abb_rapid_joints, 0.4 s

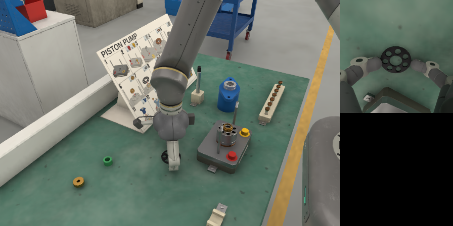R joints 28 41 15 122 -36 23 69, 485 -109 8, 0 0 -100, 46 -89 0, 53, tips 0 -39 161, 30 124 157, 0 37 164, -30 124 157. Torso joints 841. Base. Camera 270 418 609, 30 -73 -61, -93 -37 -1
MoveAbsJ [28.1,41.4,15.3,122.0,-36.2,23.2,68.8], vmax, fine, tool0;
g_MoveTo 52.6;
Set_thumb [0.0,-39.0,161.2];
Set_index [30.3,124.3,157.3];
Set_middle [0.0,36.9,163.8];
Set_ring [-30.3,124.5,157.1];
Set_torso [841.1];
Set_base [0.0,0.0,0.0];

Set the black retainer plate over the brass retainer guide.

MoveAbsJ [27.9,41.4,15.1,122.0,-36.2,23.1,69.0], vmax, fine, tool0;
g_MoveTo 42.8;
Set_thumb [0.0,-33.9,158.1];
Set_index [30.3,124.6,157.1];
Set_middle [0.0,32.1,159.8];
Set_ring [-30.3,125.0,156.6];
